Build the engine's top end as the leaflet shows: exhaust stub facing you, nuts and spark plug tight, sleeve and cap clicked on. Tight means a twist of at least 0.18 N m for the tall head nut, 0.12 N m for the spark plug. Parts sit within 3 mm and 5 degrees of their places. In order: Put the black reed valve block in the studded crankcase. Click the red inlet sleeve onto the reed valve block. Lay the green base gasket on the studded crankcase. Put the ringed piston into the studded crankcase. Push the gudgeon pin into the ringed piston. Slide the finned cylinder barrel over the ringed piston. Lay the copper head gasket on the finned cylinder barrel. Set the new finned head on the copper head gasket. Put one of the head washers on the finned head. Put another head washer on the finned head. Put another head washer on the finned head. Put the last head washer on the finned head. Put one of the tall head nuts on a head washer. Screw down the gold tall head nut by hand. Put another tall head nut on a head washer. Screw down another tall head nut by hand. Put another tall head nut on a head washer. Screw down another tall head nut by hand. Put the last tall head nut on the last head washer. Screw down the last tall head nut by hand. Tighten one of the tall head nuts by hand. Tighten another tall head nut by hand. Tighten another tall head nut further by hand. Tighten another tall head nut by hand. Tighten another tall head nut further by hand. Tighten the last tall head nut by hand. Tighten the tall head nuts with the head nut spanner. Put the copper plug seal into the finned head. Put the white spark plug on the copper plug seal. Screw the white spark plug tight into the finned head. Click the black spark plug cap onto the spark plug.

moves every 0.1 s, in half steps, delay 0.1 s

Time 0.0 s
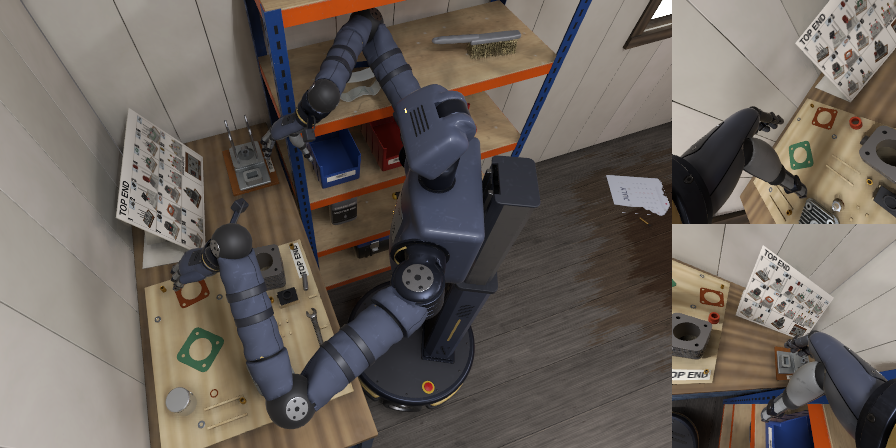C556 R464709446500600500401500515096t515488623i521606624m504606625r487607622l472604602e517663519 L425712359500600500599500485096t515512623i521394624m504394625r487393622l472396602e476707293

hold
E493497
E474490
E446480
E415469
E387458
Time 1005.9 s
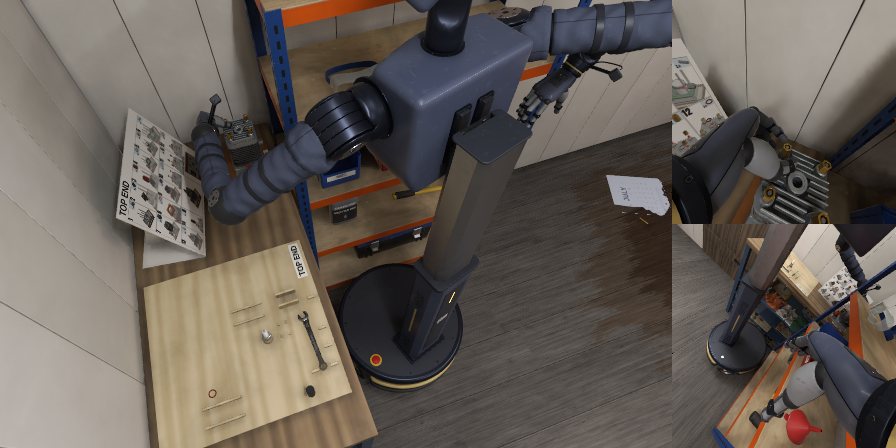C556 R647723491500600500412500452096t515488623i521606624m504606625r487607622l472604602e669623449 L405738511541567562584500445015t515474625i515432626m506456575r490460566l478461560e436693395

Lt500495500i501506500
Lt500495500i501506500
Lt500495500i501506500
Lt500494500i500505500
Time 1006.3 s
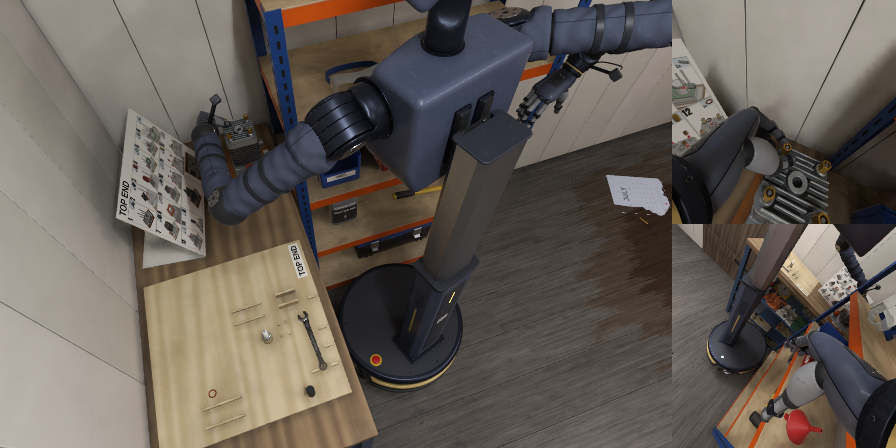C556 R647723491500600500412500452096t515488623i521606624m504606625r487607622l472604602e669623449 L405738511541567562584500445004t515467625i516440626m506456575r490460566l478461560e436693395

Lt500491497i501510497m500500499l501500499
L502500500t503475489i505526488m500500497r500500498l501500497
Lt505461478i508538476r500500497
Lt506459476i510540473m500500497r500500497l501500497
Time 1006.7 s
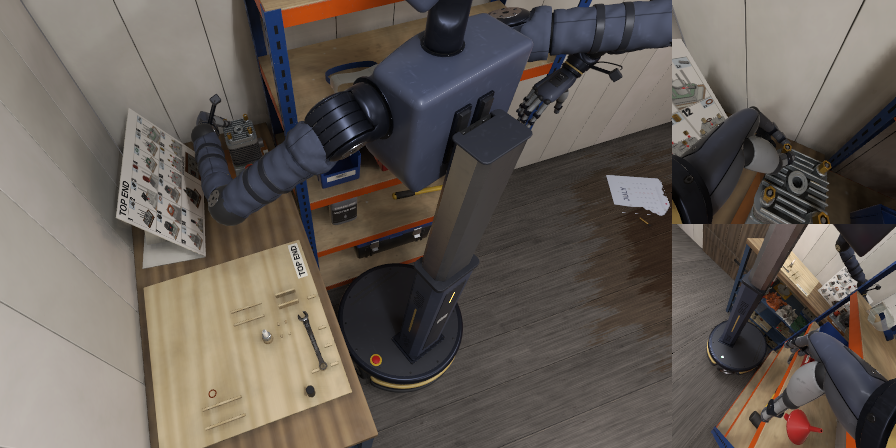C556 R647723491500600500412500452096t515488623i521606624m504606625r487607622l472604602e669623449 L405738511541567562584500445000t515464625i516442626m506456573r490460565l479461559e436693395

L500498498i509540474m500500497r500500497l501499498
Lm500500497r500500497l501500498
Lt504468481i507530480m500500497r500500497l500500498
Lt505467480m500500497r500500497l500500498
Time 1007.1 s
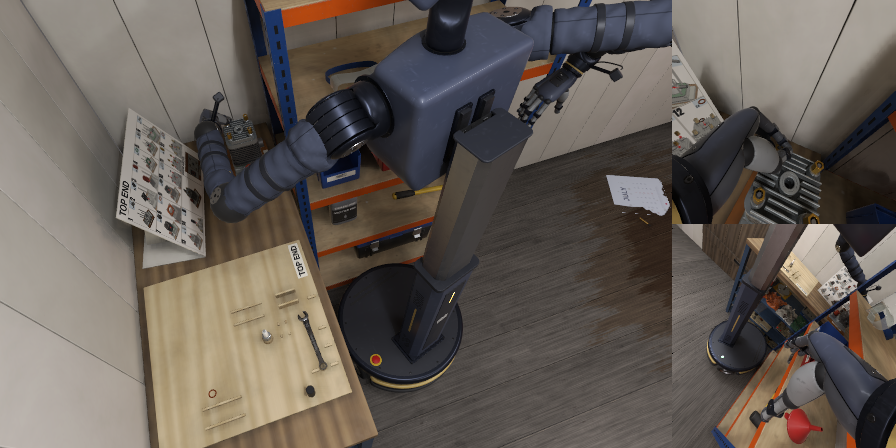C556 R648723492500600499412499453096t515488623i521606624m504606625r487607622l472604602e669623448 L407737514541567562583500444000t516456622i518452622m506456569r491460561l479460556e436694396

R493496496 L482502484i507531478m500500497l500500498
Lt506465479i507532478m500500497r499499498l500499498
L484502483m500500497r499499498l500499498
R497498495 L484502483t507464478
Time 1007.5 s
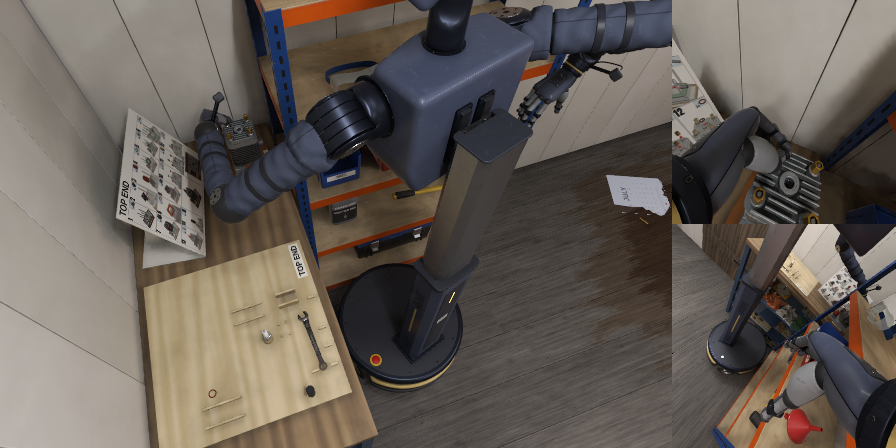C556 R648723492500600500412500453096t515488623i521606624m504606625r487607622l472604602e670623449 L407737514542566562583500444000t514458622i518452623m506456566r490460558l479460553e436694396

Li507533477m500499498r500499499l500499499
L495502495500500500500
Li507533476r500498499l500499499
Li507532477
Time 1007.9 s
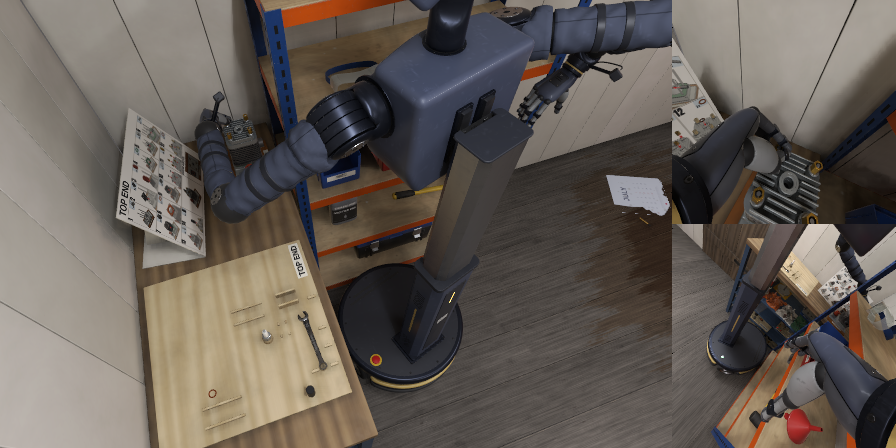C556 R648723492500600500412500452096t515488623i521606624m504606625r487607622l472604602e669623449 L407737514541566562583500445000t511457622i518453623m506455563r490459557l478459551e436694396

R498498498 Li505523482
R498498498 L483500496t510469481i504514489
L483498496t510470482
hold
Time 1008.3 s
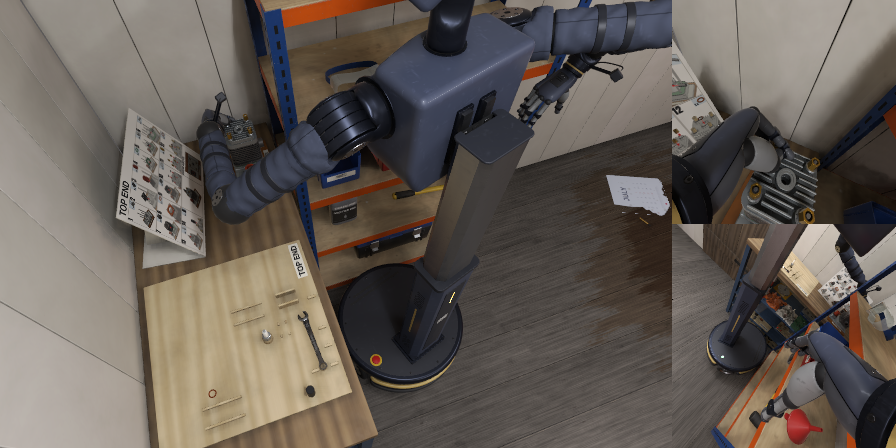C556 R648723492500600500412500452096t515488623i521606624m504606625r487607622l472604602e669623449 L408737514542566562583500444000t511452620i520467615m506455563r490457556l478458551e437694396

hold
Lt509476487i502509494m500500501r500500501l500500501
Lt506497498i498489504m500501505r500503503
Lt505518504i496470509m500501509r500503506l501502504
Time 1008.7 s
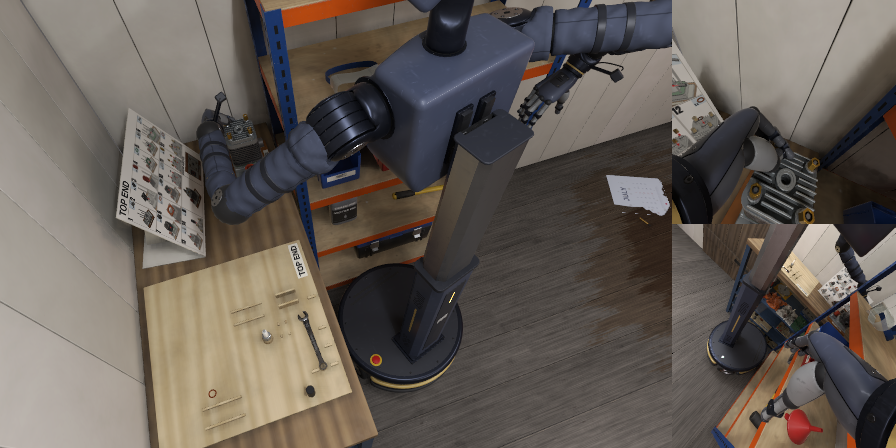C556 R648723491500600500412500452096t515488623i521606624m504606625r487607622l472604602e669623448 L408737514542566562583500444000t510452620i520466616m506455563r490457556l478458551e437694396

Lt505523505i495466509m500499507r500501505l501503507
L484500493t506523505m500500506r500500504
R494498501 L490504492i497479504m500500502
R498498500 L498500498i499495500m500500501r500500502l500500502
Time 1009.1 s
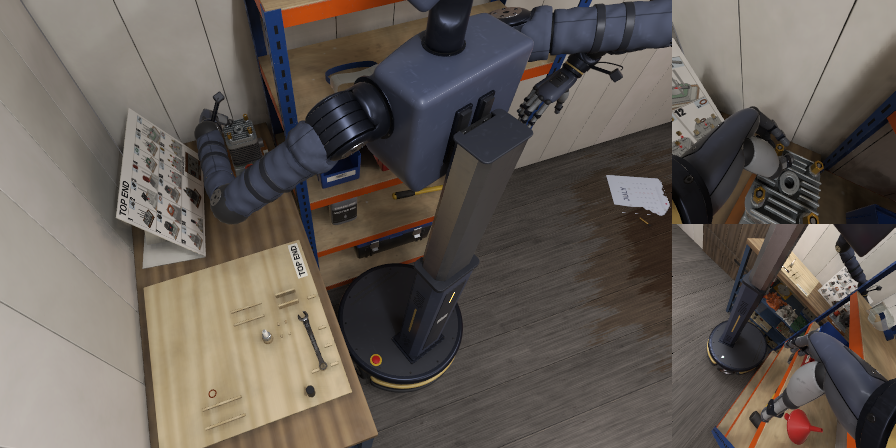C556 R647723491500600500412500452096t515488623i521606624m504606625r487607622l472604602e669623449 L406737513541567562583500445010t514471624i516436625m506455572r490460562l479461558e436694396

R502500500 L502498502m500501501r500500502
L505498503r500500502
Lr500500502
hold
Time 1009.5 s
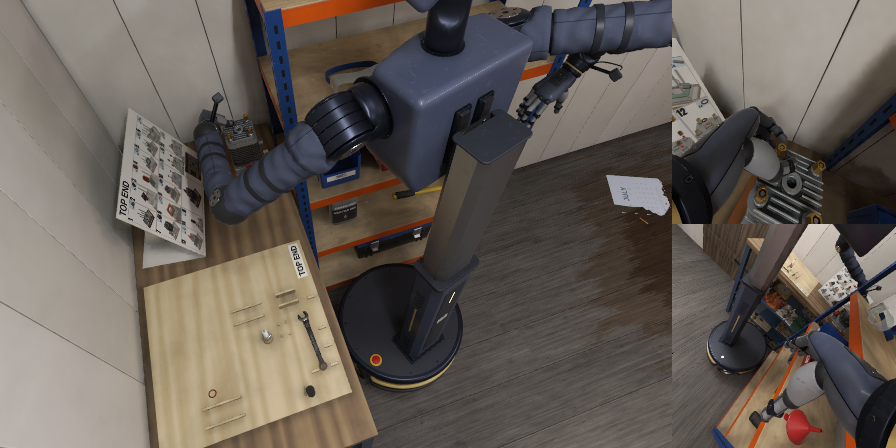C556 R647723491500600500412500452096t515488623i521606624m504606625r487607622l472604602e669623449 L406737513541566562583500445017t515476624i515431625m506457574r490460565l478461559e436694396

hold
hold
hold
hold
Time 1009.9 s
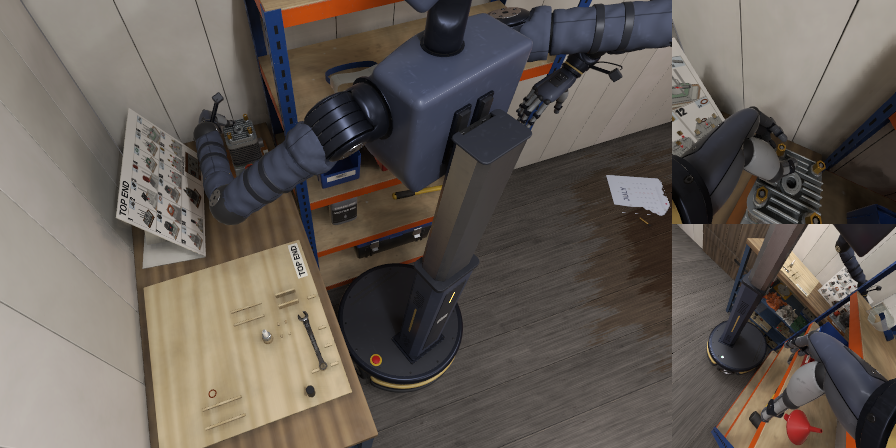C556 R647723491500600500412500452096t515488623i521606624m504606625r487607622l472604602e669623448 L406737513541566562583500445017t515476624i515431625m506457574r490460566l478461560e436694396

hold
L498500499
R498500500
hold
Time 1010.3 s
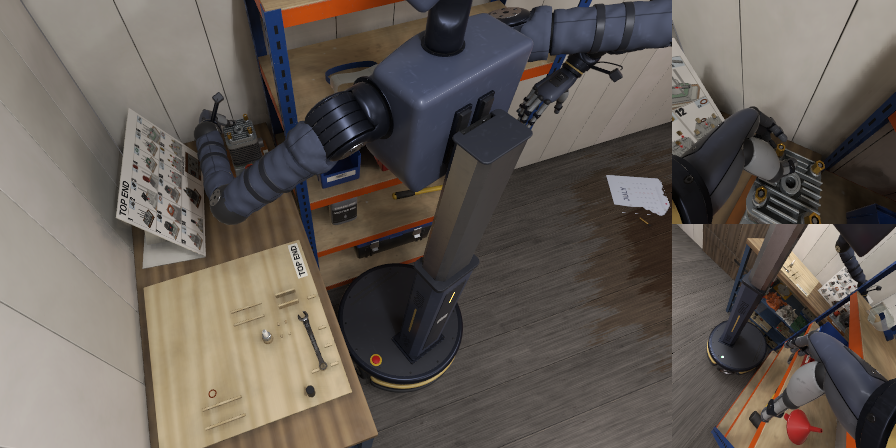C556 R647723491500600500412500452096t515488623i521606624m504606625r487607622l472604602e669623448 L406737513541566562583500445017t515476624i515431625m506457574r490460566l478461560e436694396

hold
L491502486498494500500
L480502476498488500500
L483500481498490500500
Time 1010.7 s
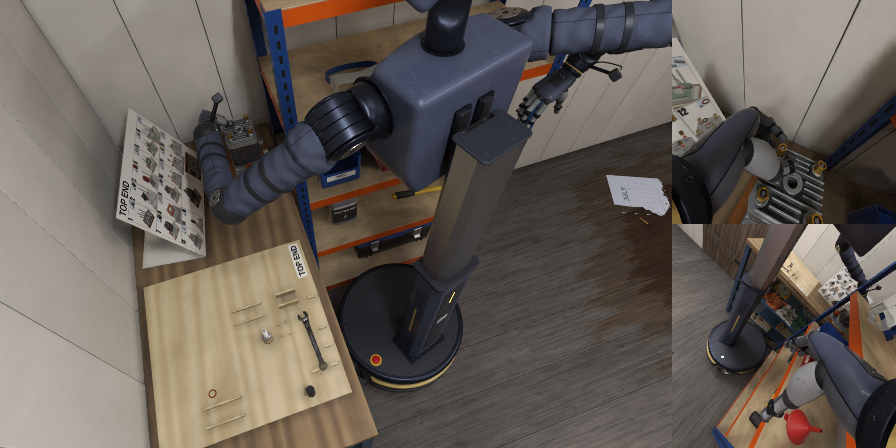C556 R647723492500600500412500453096t515488623i521606624m504606625r487607622l472604602e669623449 L405737512540567563584500446017t515476624i515431625m506457574r490460566l478461560e436694395

hold
hold
hold
hold
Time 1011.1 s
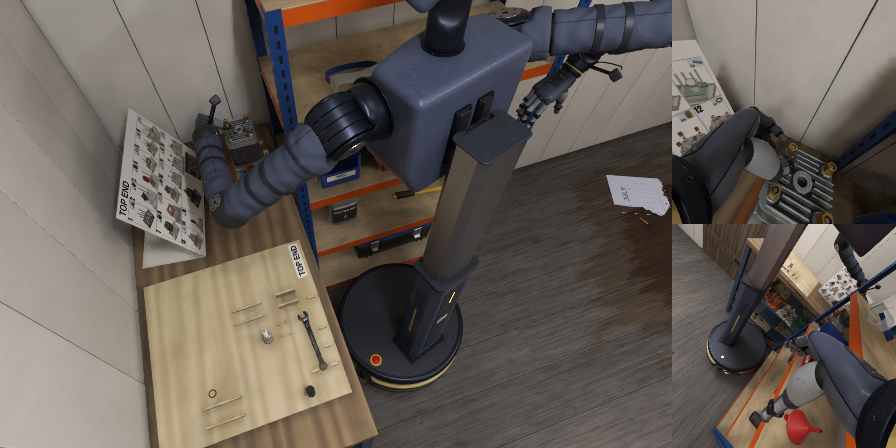C556 R647723491500600500412500452096t515488623i521606624m504606625r487607622l472604602e669623449 L403737509537567564587500450017t515476624i515431625m506457574r490460566l478461560e437694393

hold
L505500503
L510500508502500501500
hold
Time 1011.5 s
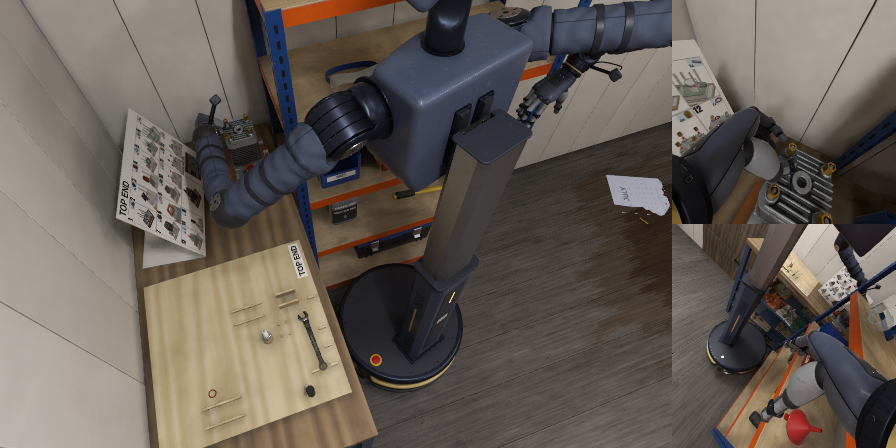C556 R647723491500600500412500452096t515488623i521606624m504606625r487607622l472604602e669623449 L403737510537567564587500450017t515476624i515431625m506457574r490460566l478461560e437694393

L503502503
hold
hold
hold
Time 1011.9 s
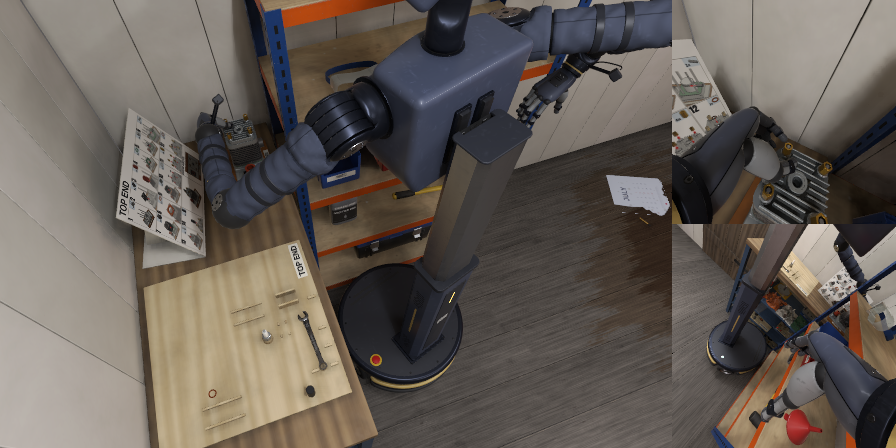C556 R647723491500600500412500452096t515488623i521606624m504606625r487607622l472604602e669623449 L404738511537567564587501450017t515476624i515431625m506457574r490460566l478461560e438695394

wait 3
Lt500495500i500504500
hold
Lt500495500i500504500
Lt500496500i500504500
Lt500496500i500504500
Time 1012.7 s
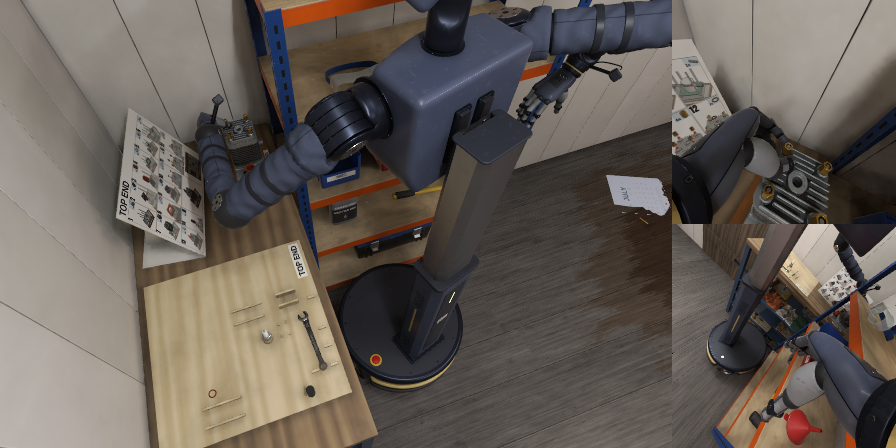C556 R647723491500600500412500452096t515488623i521606624m504606625r487607622l472604602e669623449 L404738511537567564587501450010t515471624i515434625m506457574r490460566l478461560e438695394

Lt500496500i501505500
Lt500496500i501505500
Lt500496500i501505500
Lt500498500i500503500
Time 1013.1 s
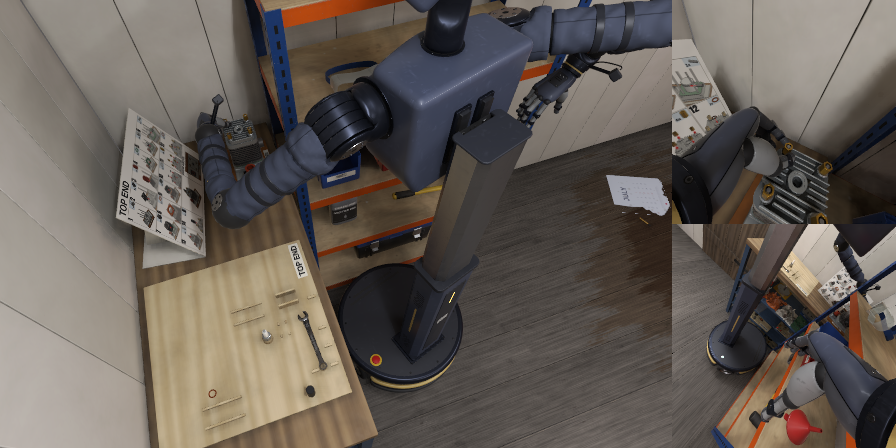C556 R647723491500600500412500452096t515488623i521606624m504606625r487607622l472604602e669623449 L404738511537567564587501450003t515466624i516440625m506457574r490460566l478461560e438695394

Lt500496499i500504499r500500499
Lt500492497i501508497m500500497r500500497l501499498
Lt501490496i502510496
Lt501489497i502511497m500500497r500500497l501500497
Lm500500497r500500497l500500498
Li501510497m500500497r500500497l500500498
Lm500500497r500500497l500500498
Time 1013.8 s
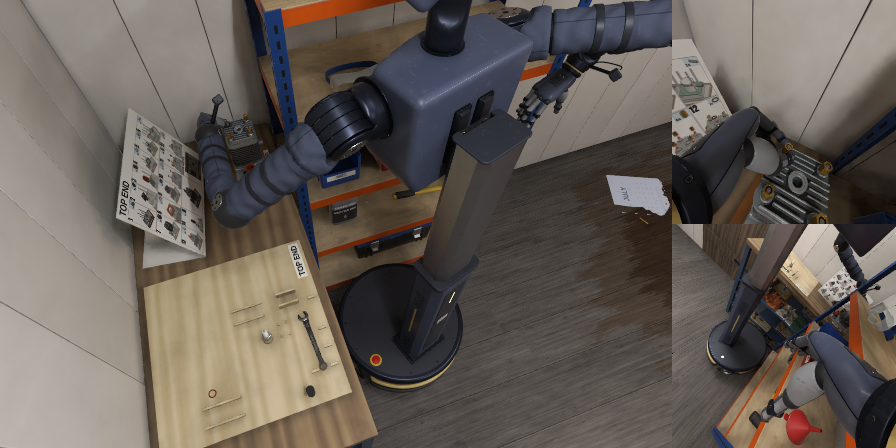C556 R647723491500600500412500452096t515488623i521606624m504606625r487607622l472604602e669623449 L404738511537567564587501450001t515465624i516442626m506457570r490460562l479461556e438695394

hold
Lm500500497r500499497l500499498
hold
Lm500500497r500499498l500499498
hold
